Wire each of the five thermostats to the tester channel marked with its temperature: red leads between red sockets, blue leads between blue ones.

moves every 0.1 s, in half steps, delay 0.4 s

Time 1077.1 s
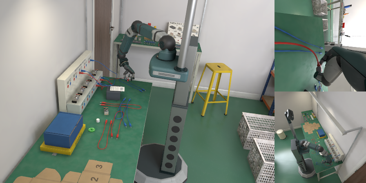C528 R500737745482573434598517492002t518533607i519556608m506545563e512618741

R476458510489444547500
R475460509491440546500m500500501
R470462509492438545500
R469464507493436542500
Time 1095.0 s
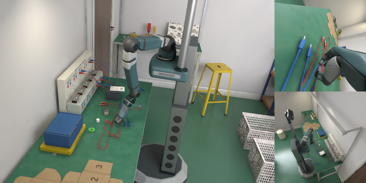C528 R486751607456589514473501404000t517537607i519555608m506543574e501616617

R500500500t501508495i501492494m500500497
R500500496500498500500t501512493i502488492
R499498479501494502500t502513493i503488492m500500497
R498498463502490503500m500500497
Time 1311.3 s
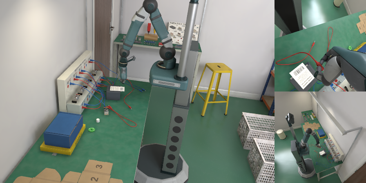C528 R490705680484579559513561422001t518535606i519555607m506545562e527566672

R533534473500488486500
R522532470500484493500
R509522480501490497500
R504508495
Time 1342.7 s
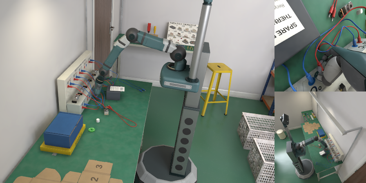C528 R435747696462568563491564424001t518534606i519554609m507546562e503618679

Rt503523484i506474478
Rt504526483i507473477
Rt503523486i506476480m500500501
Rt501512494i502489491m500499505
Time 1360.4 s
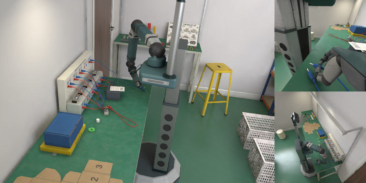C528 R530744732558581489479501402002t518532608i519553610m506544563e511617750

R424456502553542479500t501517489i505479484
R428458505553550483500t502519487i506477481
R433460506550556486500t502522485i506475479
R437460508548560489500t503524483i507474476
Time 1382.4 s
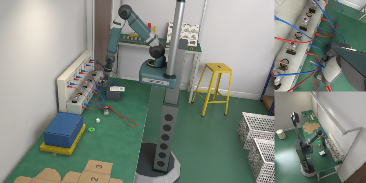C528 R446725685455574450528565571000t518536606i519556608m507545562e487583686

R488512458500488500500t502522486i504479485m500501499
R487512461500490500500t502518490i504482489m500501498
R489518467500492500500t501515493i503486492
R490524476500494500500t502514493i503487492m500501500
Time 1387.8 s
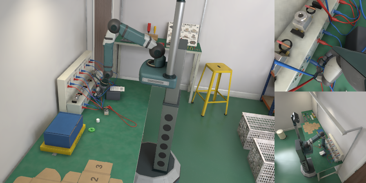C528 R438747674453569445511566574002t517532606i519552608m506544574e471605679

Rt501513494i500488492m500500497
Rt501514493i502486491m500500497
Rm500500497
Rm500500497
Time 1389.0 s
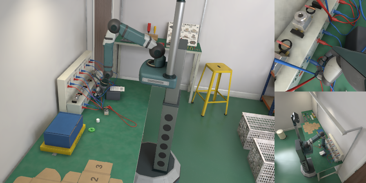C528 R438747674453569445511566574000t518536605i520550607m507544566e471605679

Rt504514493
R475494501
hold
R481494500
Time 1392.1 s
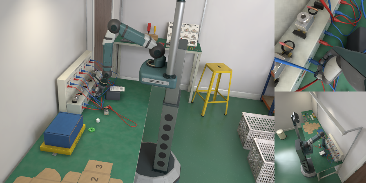C528 R436747674453569445511566574000t518537603i519559605m506543570e471605679

R511438514500504500500i499505501m500499507
R514418508m500500507
R519404500500498500500t499497500
R523400488507478500500
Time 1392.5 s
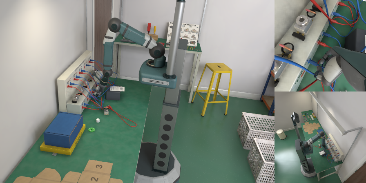C528 R437744675452569446512566574002t518535605i519561606m506544566e472602680

R525406475514454500500
R522424467519436500500
R520442464523426500500
R520458460523422500500
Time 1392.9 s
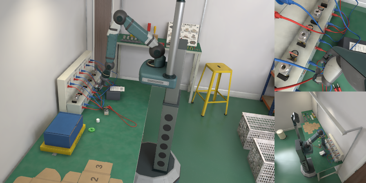C528 R440729677451569447513566574012t518528607i518566607m506543574e482588681

R519468455522422501500
R519482451522422501500
R518494449522422501500
R516506450523422502500
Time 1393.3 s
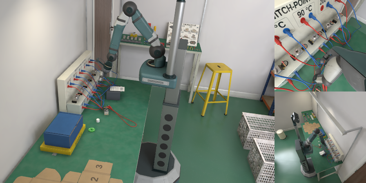C528 R446713672474576441481556580013t517527607i518566607m506544574e496574679

R515514453521422503500
R515518453521424503500
R515520453521424503500
R516522450521422503500
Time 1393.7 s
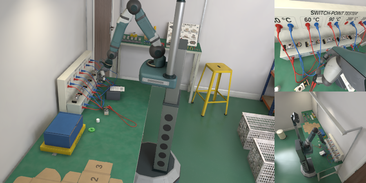C528 R451709663506585448439544566013t517527607i518566607m506544574e501570675

R516522450520422506500
R519524451520424506500
R522524451519426507500
R522524451518428506500
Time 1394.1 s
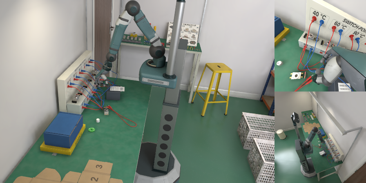C528 R455712655526592471411535530013t517527607i518566607m506544574e499572670

R522522451516434507500
R523522453513440506500
R524522455513446506500
R524526452509458504500
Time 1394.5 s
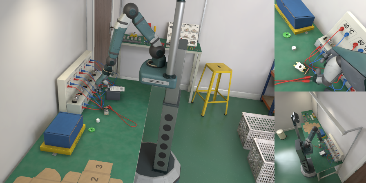C528 R459717647530595501406530484013t517527607i518566607m506544574e496575663

R526528451504472502500
R520520464500486500500
hold
hold
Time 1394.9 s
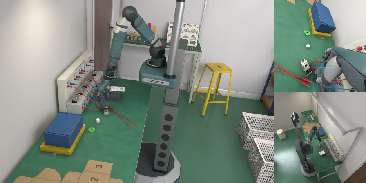C528 R462722639521595523420530448013t517527607i518566607m506544574e495578655

R500500500500500500500
hold
hold
hold
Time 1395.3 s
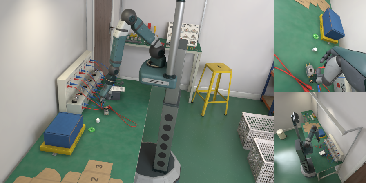C528 R466726632517595527428530438013t517527607i518566607m506544574e494581649

B492500500
B477500500
B461500500
B450500500
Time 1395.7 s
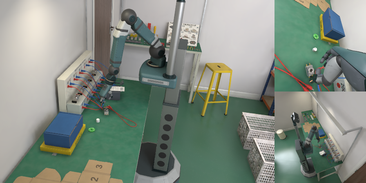C528 R466726632517595527428530438013t517527607i518566607m506544574e494582649

R504498500 B447500500
B451500500
B463500500
B480500500
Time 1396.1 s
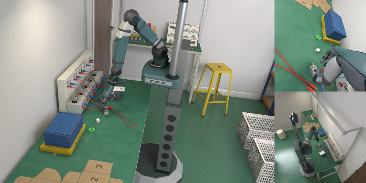C528 R473726630517595527428531438013t517527607i518566607m506544574e502582647

hold
hold
hold
hold
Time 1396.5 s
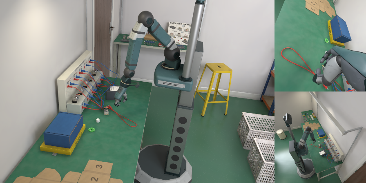C528 R493726626517595527428530438013t517527607i518566607m506544574e521581643

hold
hold
R511526498494492513500
R523554495491484527500
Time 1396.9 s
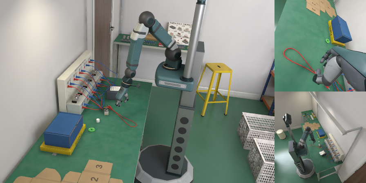C528 R494726626517595527428530438013t517527607i518566607m506544574e523581643

R533574496487480536500
R532578494486480539500
R534572493489482532500
R531564490492484521500
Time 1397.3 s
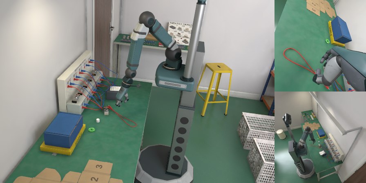C528 R494728625514596526428527436013t517527607i518566607m506544574e522583642

R526556489496488512500
R521550489498492504500
R514542492
R507534496
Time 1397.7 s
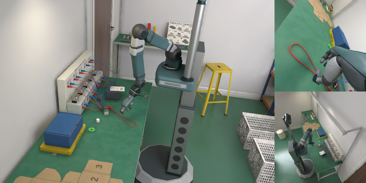C528 R500743624487598518434505425013t517527607i518566607m506544574e512602632

R502520499
R500508500
hold
Rt501500500
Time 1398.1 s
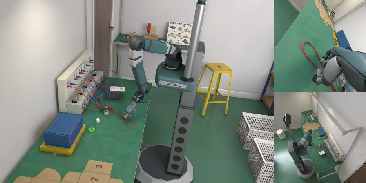C528 R504753622481597515438500421013t517527607i518566607m506544574e509616626

Rt501505500i500496501
hold
hold
R501504502t500503500i500496501
Ri501496501
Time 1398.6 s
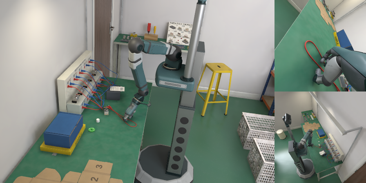C528 R504755622481597515438500421013t517527606i518566607m506544574e508619625

Ri501496501
Rt500502500i500496501
Rt500503500i500496501
Ri500496501
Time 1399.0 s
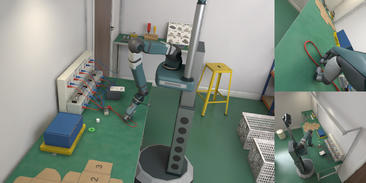C528 R504755621481597514438500421006t518532606i518562607m506544574e508619625

Rt500503500i500496501
Ri500496501
Rt500503500i500495500
hold
Rt500503500i500496500
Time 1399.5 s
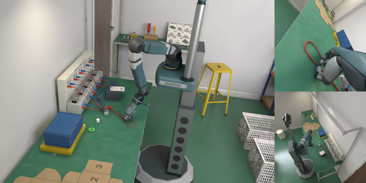C528 R504755621481597514438499421000t518536606i518557607m506544574e508618625

Rt500503500i500496500
Rt500503500i500501501
Rt500504500
Rt500504500
Rt500505500
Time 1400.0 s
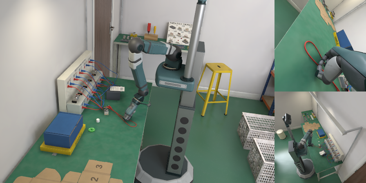C528 R504755621481597514438500421000t517539607i519553608m506544574e508618625

hold
Rt501501499i500499500
Rt501505496i501494497m500500498
Rt502509494i502490495m500500497
Rt502511493i502490494
R501502502m500500497
R501484494502498499500m500500497
R499466484499500498500m500500497
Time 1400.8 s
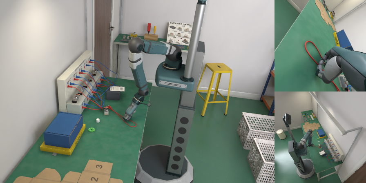C528 R504755622481597515438500421000t517541607i519554607m506544574e508618625

R498464459492506491500t501510494i501491495m500500497
R502480435484516482500t500507496i500494497m500500497
R503492421480520479500t500505497i499495498m500500497
R502494416480522479500t499506496m500500497
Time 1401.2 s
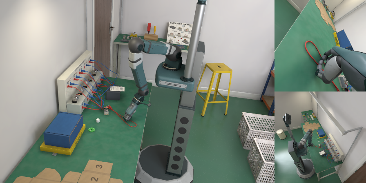C528 R504754621481597515438500421000t518541607i520554607m506544570e509617625

R506496414478522480500t501507496i500494497m500500497
R506496411477522481500t501508495i501493496
R507498409475522483500t502509494i502492495m500501498
R506498407475522483500t502511494i502491495
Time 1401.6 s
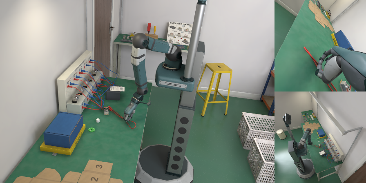C528 R504750611490599508433499426000t519541607i521554608m506544567e515610621

R507498409475522483500t502512493i502490494
R505500410475522483500
R501500410473522484500
R496500413474520485500
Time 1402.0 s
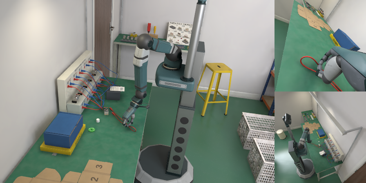C528 R506749591505599491421499438000t517541607i519554608m506544563e521609614

R491500416474518488500
R487500419475516490500i502489493
R484500421475516490500
R482502422475514490500
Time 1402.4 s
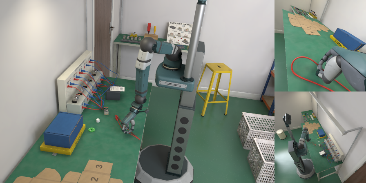C528 R506749572515595472412499452000t517542607i519554608m506545563e526612608

R481504427476514491500
R481506434476512491500
R482508448480512494500
R484508458484510493500t500509495i499492495
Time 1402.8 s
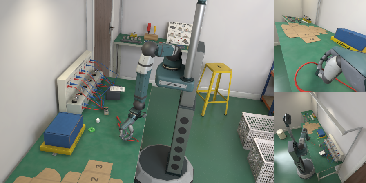C528 R504748554518587454407499463000t518541607i521554608m506545563e529618604

R485510465487508494500t500507496i499493496
R485510465487508494500t500506497i499495497
R483512466485508495500
R482512464485506495500
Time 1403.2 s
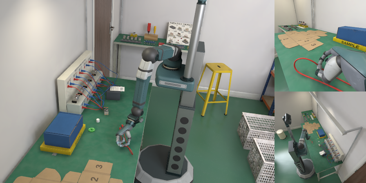C528 R500749540518577439404500471000t518541607i521554608m506545563e530626601

R483512466488506496500
R486512469488506496500
R490506480491504496500
hold
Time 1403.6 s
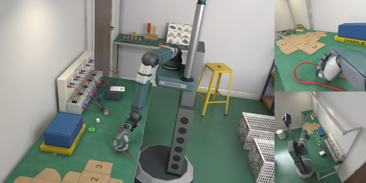C528 R497751532518570431403502477000t517542607i519554609m506545563e530632600

hold
hold
hold
hold
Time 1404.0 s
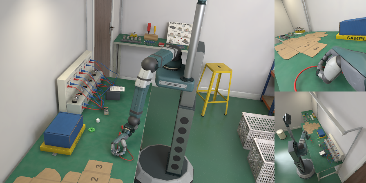C528 R494753525517564425402503480000t517542607i519554609m506545563e530639599

Rt501500498i500499498m500500502
Rt500491500i499508499m500499504
Rt500484501i498514499m500499509
Rt500485501m500499506
